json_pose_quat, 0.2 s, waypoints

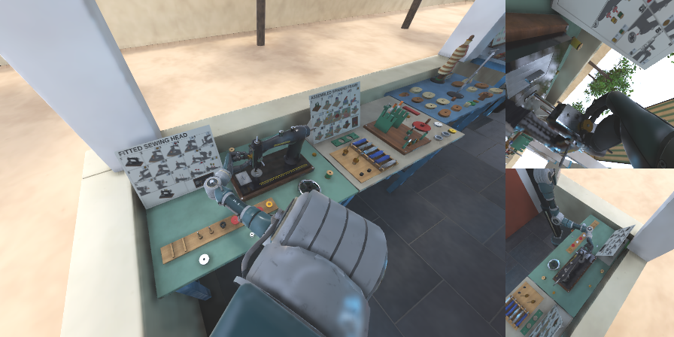R 426 -531 186, -50 -86 0, 86 -50 -5, 17, tips 15 29 124, 24 60 125, 6 62 125, -10 41 57, -22 41 52. Base. Head -57 50. Camera 95 -70 797, 35 -53 -77, -84 -55 0
{"arm": {"position": [0.426, -0.531, 0.186], "rotation": [0.338, 0.606, 0.367, -0.619], "gripper": 0.017, "thumb": [0.015, 0.029, 0.124], "index": [0.024, 0.060, 0.125], "middle": [0.006, 0.062, 0.125], "ring": [-0.010, 0.041, 0.057], "little": [-0.022, 0.041, 0.052]}, "base": [0.000, 0.000, 0.000], "head": [-0.990, 0.875]}

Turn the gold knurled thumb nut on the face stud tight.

{"arm": {"rotation": [0.477, 0.673, 0.212, -0.524], "gripper": 0.003, "thumb": [0.016, 0.047, 0.118], "index": [0.022, 0.050, 0.121], "middle": [0.006, 0.050, 0.120], "little": [-0.021, 0.041, 0.051]}}
